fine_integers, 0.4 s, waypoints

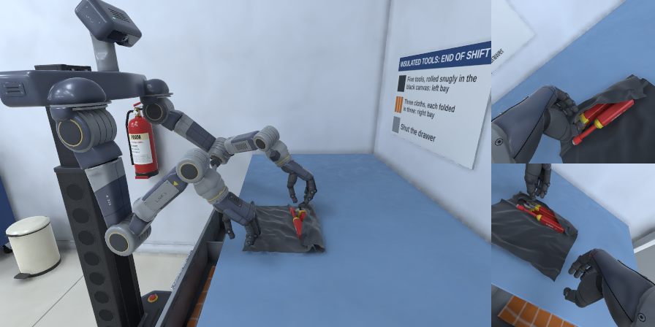R 450 -207 888, -8 12 -99, 100 -1 -8, 28, tips 14 25 124, 21 68 125, 4 68 125, -13 68 122, -27 71 109. L 630 2 898, 0 -7 -100, -100 1 0, 22, tips 15 -28 124, 21 -65 125, 4 -65 126, -13 -66 121, -28 -68 109. Base. Camera 543 -813 1282, -11 95 -30, 99 11 -4
45012,-20698,88807,-21318,-21093,-437,2812,1442,2492,12425,2104,6797,12534,376,6812,12534,-1289,6850,12168,-2702,7122,10915,63041,201,89798,21806,-21935,816,2173,1522,-2847,12441,2102,-6504,12541,407,-6536,12557,-1253,-6560,12133,-2779,-6842,10925,0,0,0

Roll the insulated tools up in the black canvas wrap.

45520,-20168,88658,-21308,-21102,-326,2831,1474,2545,12429,2106,6791,12536,380,6824,12532,-1287,6883,12167,-2709,7136,10916,63562,767,89405,21776,-21857,800,2164,1456,-2786,12446,2101,-6587,12541,405,-6530,12559,-1251,-6601,12132,-2781,-6842,10927,-838,-1029,-12
